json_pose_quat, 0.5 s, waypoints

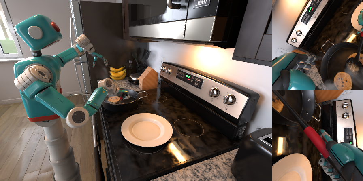R 417 -92 123, 32 -29 -90, 81 57 11, 0, tips 43 64 51, 13 27 44, 3 27 43, -7 26 40, -16 24 36. L 307 91 299, 0 0 -100, -100 0 0, 63, tips 10 8 81, 14 -69 82, 3 -70 83, -8 -70 80, -19 -69 68. Camera 251 -741 486, 30 87 -40, 94 -33 0
{"right": {"position": [0.417, -0.092, 0.123], "rotation": [0.217, 0.458, 0.860, -0.053], "gripper": 0.000, "thumb": [0.043, 0.064, 0.051], "index": [0.013, 0.027, 0.044], "middle": [0.003, 0.027, 0.043], "ring": [-0.007, 0.026, 0.040], "little": [-0.016, 0.024, 0.036]}, "left": {"position": [0.307, 0.091, 0.299], "rotation": [0.001, 0.708, -0.706, 0.000], "gripper": 0.063, "thumb": [0.010, 0.008, 0.081], "index": [0.014, -0.069, 0.082], "middle": [0.003, -0.070, 0.083], "ring": [-0.008, -0.070, 0.080], "little": [-0.019, -0.069, 0.068]}}

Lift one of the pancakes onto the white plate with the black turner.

{"right": {"position": [0.415, -0.053, 0.069], "rotation": [0.160, 0.480, 0.862, 0.042], "thumb": [0.042, 0.063, 0.052], "index": [0.014, 0.029, 0.038], "middle": [0.004, 0.028, 0.040], "ring": [-0.007, 0.026, 0.039], "little": [-0.016, 0.024, 0.035]}, "left": {"rotation": [0.000, 0.708, -0.707, 0.000]}}
